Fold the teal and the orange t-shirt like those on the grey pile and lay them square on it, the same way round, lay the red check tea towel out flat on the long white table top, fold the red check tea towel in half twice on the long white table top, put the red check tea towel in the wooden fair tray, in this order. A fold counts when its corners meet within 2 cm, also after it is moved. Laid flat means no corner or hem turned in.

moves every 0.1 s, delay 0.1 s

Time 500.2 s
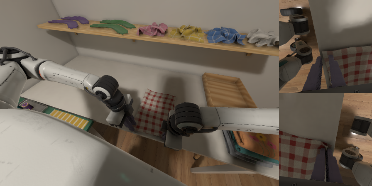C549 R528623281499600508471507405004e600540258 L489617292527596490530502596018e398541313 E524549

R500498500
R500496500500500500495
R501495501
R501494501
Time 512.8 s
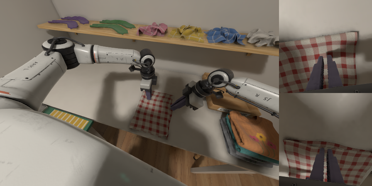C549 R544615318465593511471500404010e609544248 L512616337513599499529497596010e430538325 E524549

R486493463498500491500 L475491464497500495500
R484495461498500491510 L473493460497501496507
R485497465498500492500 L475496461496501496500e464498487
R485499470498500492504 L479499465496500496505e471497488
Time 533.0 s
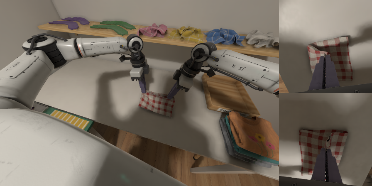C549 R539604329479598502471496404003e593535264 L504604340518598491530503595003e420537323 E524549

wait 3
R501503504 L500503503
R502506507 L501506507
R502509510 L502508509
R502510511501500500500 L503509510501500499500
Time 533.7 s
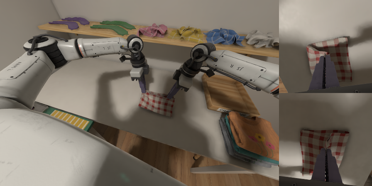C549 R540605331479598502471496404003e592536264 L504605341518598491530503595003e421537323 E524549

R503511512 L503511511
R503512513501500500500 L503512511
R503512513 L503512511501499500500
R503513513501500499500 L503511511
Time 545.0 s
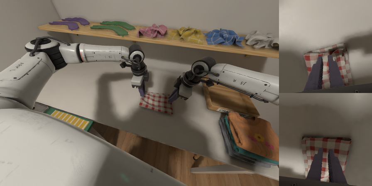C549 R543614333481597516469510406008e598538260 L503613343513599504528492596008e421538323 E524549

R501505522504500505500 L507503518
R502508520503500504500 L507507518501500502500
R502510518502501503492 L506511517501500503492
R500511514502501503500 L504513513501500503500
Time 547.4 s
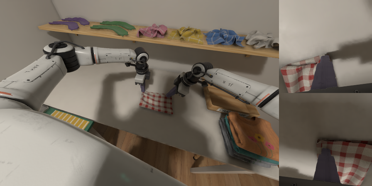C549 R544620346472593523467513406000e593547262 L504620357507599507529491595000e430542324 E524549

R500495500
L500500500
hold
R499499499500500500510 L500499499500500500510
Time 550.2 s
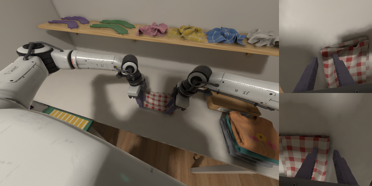C549 R538618317483598510470504405040e600537258 L502618328521598499528495596040e414541321 E524549

R500511500 L500511500
R500509500 L501510500
R500508500 L501508500
R500506500 L500506500
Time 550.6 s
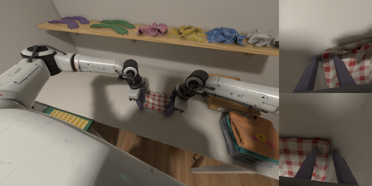C549 R538623318483598510470504405040e600540258 L502622328521598499528495596040e414543321 E524549

hold
R500503500500500500494 L499502500500500500494
R501503501 L499502502
R501503502500500500488 L500502503500500500488
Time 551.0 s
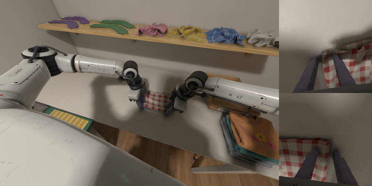C549 R538623318483598510470505405040e600540258 L502623328522598499528495596040e414544321 E524549

R501503504501500500500 L500501503501499500500
R501503502500500500492 L501501504501499500482
R501503502501500499500 L501502503501500500500
R501503502501500499492 L501502503501500500492
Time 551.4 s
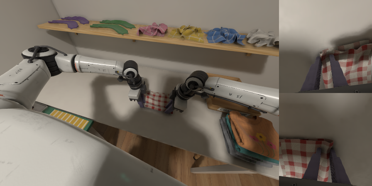C549 R538623319483598512470506405022e600540258 L503623330522598501528493596022e415544321 E524549

R501503503 L500502503
R502503504501500500495 L500502504501500500495
L501502504
R502503502500501500493 L501502503
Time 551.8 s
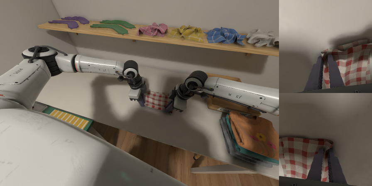C549 R538623321484598514470508405013e600540258 L503623331522597502528491596014e415544321 E524549

R502503502500501500493
R501502501500500500507 L500502502500500500493
L500502502500500500493
R501503501 L499503501500499500505
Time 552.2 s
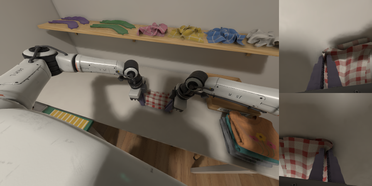C549 R538623321484598514469509405013e600540258 L503623331522597502528491596008e415544321 E524549

L499503501
hold
R500501501 L500501501
L501499500
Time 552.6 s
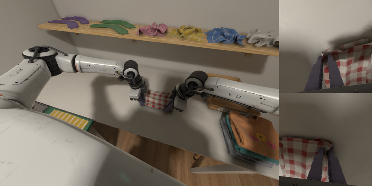C549 R538623321484598514469509405013e600540258 L503623331522597503527491596013e415544321 E524549

hold
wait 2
R501500501500500500504 L500500499500500500506
R501500502500500500510 L499500497500500500514
R501499503 L499500496
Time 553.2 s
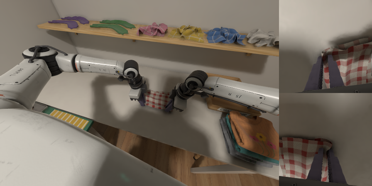C549 R539623321484598514469508405013e599540258 L503623331522597503527491596013e415543321 E524549

R501499503500500500516 L499500496500500500522
R501499504 L498500496
R501499504500500500506 L498500496500500500503
R501499503 L499499497
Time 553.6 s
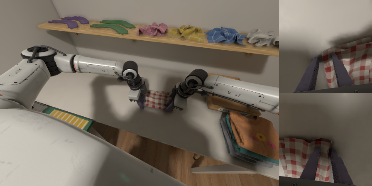C549 R539622323484598514469508405035e599540259 L503622329522597503527491596038e414543320 E524549

R501498503 L500497498
R501494503 L500493500
R501490502500500500497 L500489500
R502486503 L498485501
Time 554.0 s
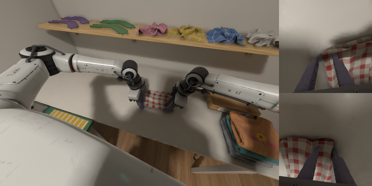C549 R539621324484598514469508405035e599540259 L502620328522597503527491596038e414543320 E524549

R503484505500500500494 L497484503500500500496
R506489507500500498500 L497489504499500499500
R509497509499500496492 L498495504499500499492
R511500512499500494500 L499498505499501499500
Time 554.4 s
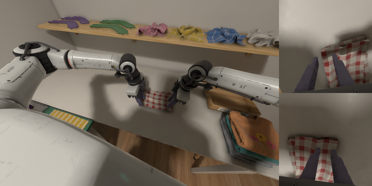C549 R541615326486598513470509405022e598537259 L501615329523597502527491596036e412541320 E524549

R513500514498500493492 L499498506498501498496
R515500516498500492500 L498498507498500498500
R516500517498500491494 L497498507498500498497
R515500516499500491500 L498498506
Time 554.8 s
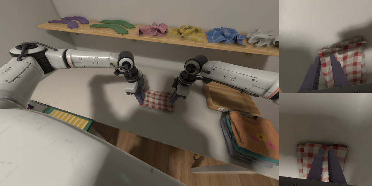C549 R547615333496599510471509405005e593536264 L501614332525597500527493596023e410541319 E524549

R514500515499500492495 L498498506499500498497
R513500513499500493500 L499498505498500498500
R510499510499500495500 L499499504
R505500505500500497500 L499500502
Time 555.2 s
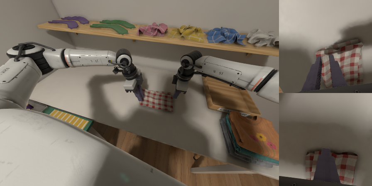C549 R553615339508599508472510405000e585535268 L500613334528596497528495596020e409541318 E524549

R501500502
hold
hold
R501504503499500500500
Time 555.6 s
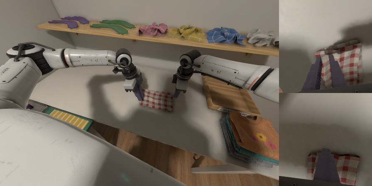C549 R554615339509599508472511405000e583535269 L500613335528596497527495596020e408541318 E524549

R501507506498501500500
R499510507497501501500
R499511507496500501500
R500511505497500501500
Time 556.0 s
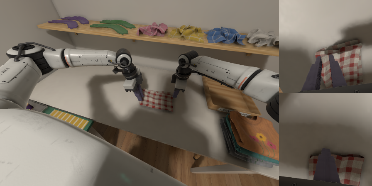C549 R554619342508600505471507405000e579537271 L500613335528596497527495596020e408541318 E524549

R500510503498500501500
R500509502
R500508501
R501506500
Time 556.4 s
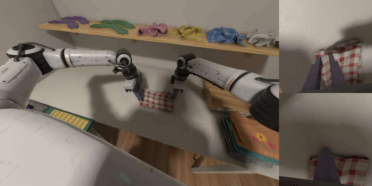C549 R554623343507600502471504404000e573541272 L500613335528596497527495596020e408541318 E524549

R501504500
hold
R501503501
R501503503
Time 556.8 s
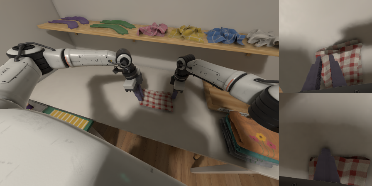C549 R554623343507600502471504404000e573542273 L500613335528596497527495596020e409541319 E524549

R501503504
R501503505501500499500
R501503505
R501503506501500499500
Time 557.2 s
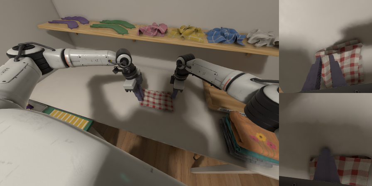C549 R554623345508600503471505404000e572542273 L500613335528596497527495596020e408541319 E524549

R501503506
R500503506502500500500
R500503505
R501503504
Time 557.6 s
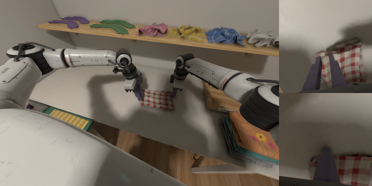C549 R554623347508600504471506404000e569542274 L500613335528596497527495596020e409541319 E524549

hold
hold
hold
R501500501
R501497500
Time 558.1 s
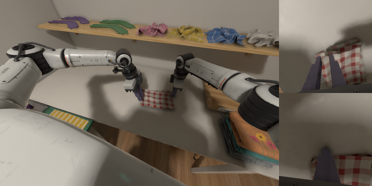C549 R555623348508600504471506404000e568543274 L500613335528596497527495596020e408541319 E524549

R501494500
R500491499
R497492499502500501500
R491495498503500503500
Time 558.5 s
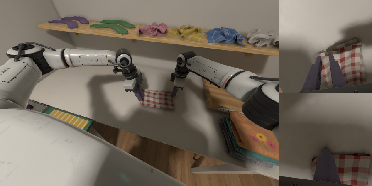C549 R555621348508600505471507405000e570541273 L500613335528596497527495596020e408541318 E524549

R483497497504500505500
R477497496505500506500
R482499497504500505500
R492501499503500504500
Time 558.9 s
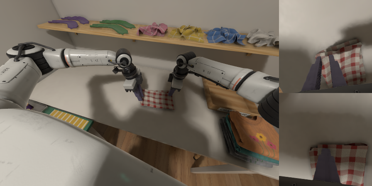C549 R547619346501599512471511405000e577539271 L500613335528596497527495596020e408541318 E524549

R498505500
R500507500
R500507500
R500507500
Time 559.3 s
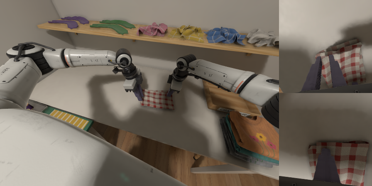C549 R546621346498599514470512405000e579540270 L500613335528596497527495596020e408541318 E524549

hold
R499502501
R498500503
R498501504
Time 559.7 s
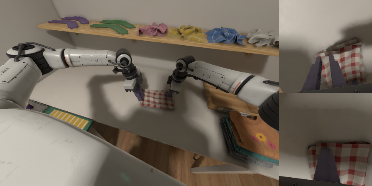C549 R546623347498599513470512405000e578541271 L500613335528596497527495596020e408541319 E524549

R498501504
R498500504
hold
hold
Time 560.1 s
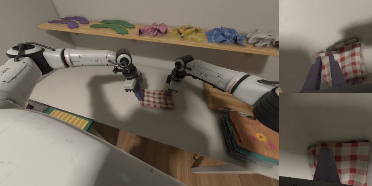C549 R545623348498599513470512405000e576542272 L500613335528596497527495596020e408541318 E524549

hold
R500496500 L503501503498498501494
R500492500 L506502506497495503487
R500489499 L508503508496493505500
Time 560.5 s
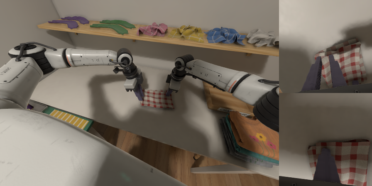C549 R545621348498599513470512405000e576541272 L501613336527596496525497597020e409541319 E524549

R499489497 L508504507495492505480
R498493494498498503500 L508504505496493504500
R498497490497495506500 L506504502498495503500
R498499480495493508500 L506505499499497502500
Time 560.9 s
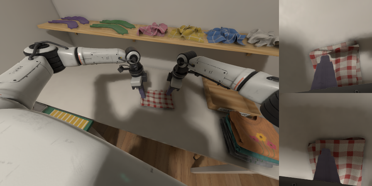C549 R544618346495599512472510404000e578539271 L504615338521597492515504599000e418541322 E524549

R496500472494491510500 L506505498
R495500472494490511500 L505505498
R496501477494491510500 L503506499
R498502486495494507500 L502507499
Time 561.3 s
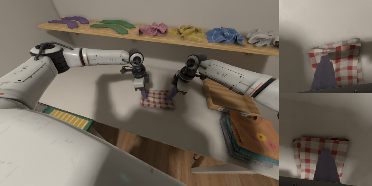C549 R543618335480598502485499401000e587541267 L506617337520598492513505599000e421542323 E524549

R499504495497497504500 L501507500
R500507499 L500507500
R499509500 L500508500
R500509500 L500507500
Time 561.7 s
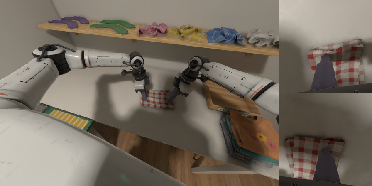C549 R542620333475597498489495401000e588544266 L507620337520598492513505599000e421543323 E524549

R500508500 L500506500
R500505500
R500502500
R499501496 L499500497
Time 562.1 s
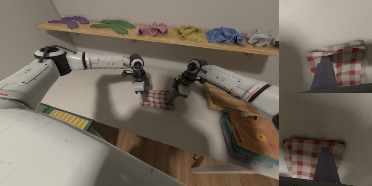C549 R542622333475597498489495401000e587545266 L507622337520598492513505599000e422545323 E524549

R498501492 L498501494500501500500
R497501490500501500500 L497501491
R497501488 L496500489500501500500
R496501485500501500500 L496500487500501500500
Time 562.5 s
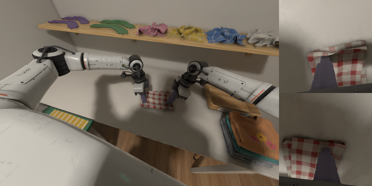C549 R541622330475597499488495401000e590545264 L506623334520598492514505599000e420545322 E524549

R495501483500502500500 L496500486500502500500
R494501482 L495500485e495496499
R494501481499501500500 L494500484500502500500
R494501480499502500500e511495492 L494500483499502500500
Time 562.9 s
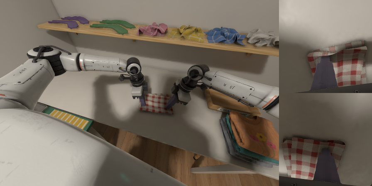C549 R539622323475597499486496401000e595545261 L504622328520598492516505599000e418544322 E524549

R494501478499502500500 L494500482499502500500
R494501477499502500500 L494500481500502500500
R493501477499502500500 L494500480500502500500
R493501477499502500500 L494500480500502500500
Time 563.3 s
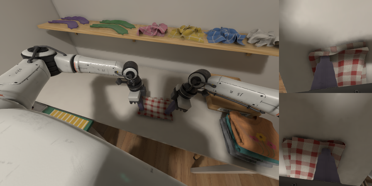C549 R536622313475597500483495402000e600543257 L501623320520598491520505598000e414544321 E524549

R493501477500502501500 L494500480499502500500
R492501477500502501500 L493500479499502500500
R493501476499502500500 L493500479500503500500
R493501476499502500500 L494500480
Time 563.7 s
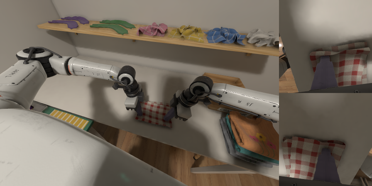C549 R533622304475597501480496402000e604543254 L498622311520598491523505597000e411544319 E524549

R493501477499502500500 L494500481500502500500
R493501478499502500500 L494501481499502501500
R493501479500502500500 L494501481499502501500
R494501480500502500500 L494500482500502500500
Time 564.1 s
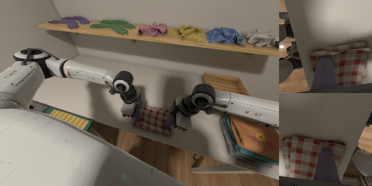C549 R530622294475597501476495403000e607542251 L495623303519598490526505597000e409544318 E524549

R494501480499502500500 L494500483500502500500
R494501481 L495500485500502500500
R495501483499501500500 L495500486
R496501485e502498498 L496500487499501500500e499498500
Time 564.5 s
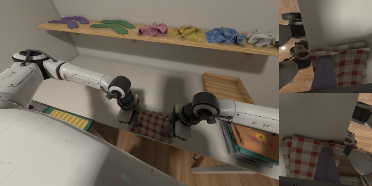C549 R528622285475597502474495404000e609542249 L493623295519598490528505596000e408545318 E524549

R496501487500501500500e502499498 L496500488
R497501489500502500500e502499498 L497500490500501500500
R497501491 L498500492
R498501495 L499500496500501500500
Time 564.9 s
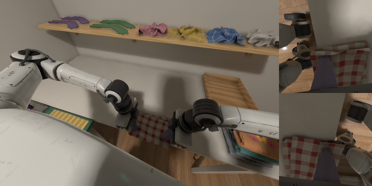C549 R526622280476597503472495404000e610542248 L491622291519598489530505595000e407545318 E524549

hold
hold
R500497500
R500494501
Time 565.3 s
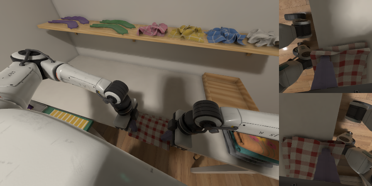C549 R526622279476597502472495404000e610542248 L491622290519598489530505595000e407545317 E524549

R500491502
R500490502
R501491503500498499500
R503494505500496498510
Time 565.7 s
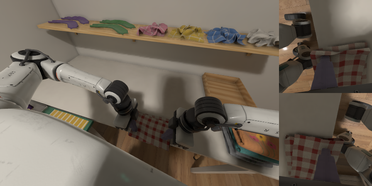C549 R526619280476597502472495404000e610540248 L491622290519598489530505595000e407545317 E524549

R506497513499492495500
R511499521499487492517
R515499528499485490500
R517500531500485490509
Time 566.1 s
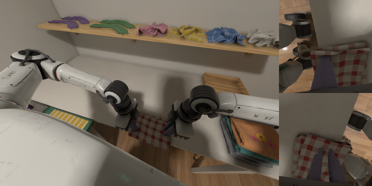C549 R529617286484599498486496401017e606537252 L491622290519598489530505595000e407545317 E524549

R515500528500486491500
R512501523500489492500
R508505518500494495500
R505508514
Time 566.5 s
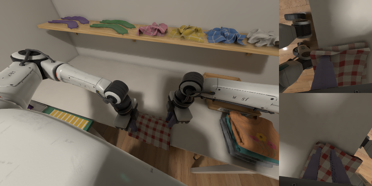C549 R536618298498600496504496400023e599535259 L491622290519598489530505595000e407545317 E524549

R502510508
R501509503501500500500
R500508501
R500506500
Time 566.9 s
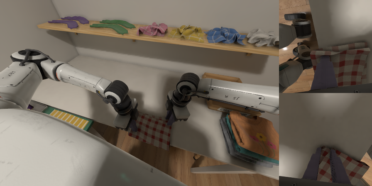C549 R536621301498600496505496400023e597537260 L491622290519598489530505595000e407545317 E524549

R500505500
R500504500
R500503500
R500502500500500500494
R500502501
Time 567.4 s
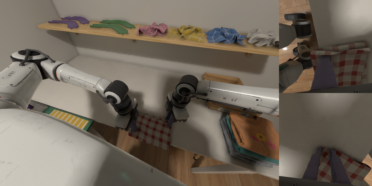C549 R536623301498600496505496400023e597538261 L491622290519598489530505595000e407545318 E524549

R500502502499500500500
R500502502499500500490
R500502502
hold
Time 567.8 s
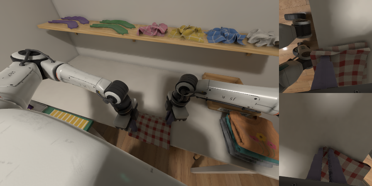C549 R536623302498600495505495400014e596538261 L491622290519598489530505595000e407545318 E524549

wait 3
R500502500500500500503
hold
hold
R500502501499500500494
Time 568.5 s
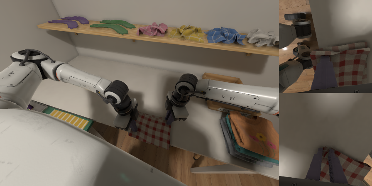C549 R536623302498600495505495400016e596538261 L491622290519598489530505595000e407545318 E524549

R500502501
R500502501499500500493
R500502501499500500504
R500502501
